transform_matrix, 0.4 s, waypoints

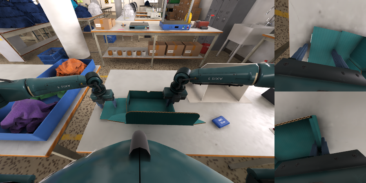R 448 -184 844, 0 4 -100, 1 -100 -4, 9. L 449 189 818, 1 -12 -99, 2 -99 12, 80. Base. Head 1 45. Camera 109 2 1289, 71 1 -71, 2 -100 0
right matrix: 1.000 0.010 0.001 0.448 0.010 -0.999 0.039 -0.184 0.001 -0.039 -0.999 0.844; gripper: 0.009
left matrix: 1.000 0.019 0.011 0.449 0.020 -0.992 -0.124 0.189 0.008 0.124 -0.992 0.818; gripper: 0.080
base: 0.000 0.000 0.000
head: 0.018 0.786

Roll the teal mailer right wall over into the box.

right matrix: 1.000 0.010 0.001 0.448 0.010 -1.000 0.022 -0.184 0.001 -0.022 -1.000 0.839; gripper: 0.000
left matrix: 1.000 0.018 0.008 0.449 0.019 -0.987 -0.157 0.175 0.006 0.157 -0.988 0.839
head: 0.019 0.784
